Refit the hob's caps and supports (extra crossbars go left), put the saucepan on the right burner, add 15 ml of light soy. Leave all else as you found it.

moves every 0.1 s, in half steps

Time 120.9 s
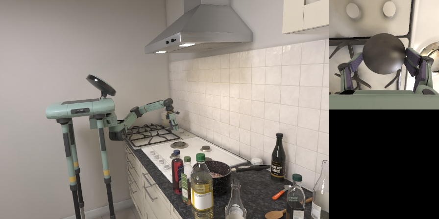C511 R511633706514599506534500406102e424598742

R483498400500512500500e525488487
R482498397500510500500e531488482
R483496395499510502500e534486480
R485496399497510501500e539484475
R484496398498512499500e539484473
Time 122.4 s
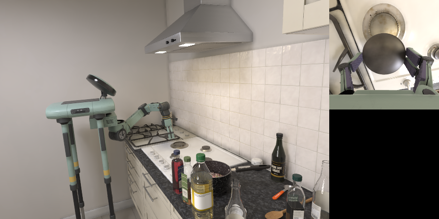C511 R503632652515599502515500401102e447589726

R566536512
R575546513e532526485
R565544511501500498500e524520488
R542542509e518522494
R518542503e508520501
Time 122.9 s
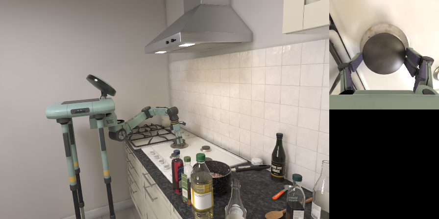C511 R519645655514599502515500401102e454595723

R506534500e503514503
R502520501
R497508501
hold
R500498500
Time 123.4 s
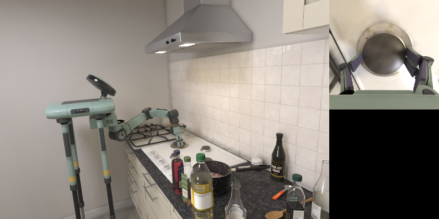C511 R519649655515599502515500401102e454598724

hold
R500500500500500500514
hold
R500500500
hold
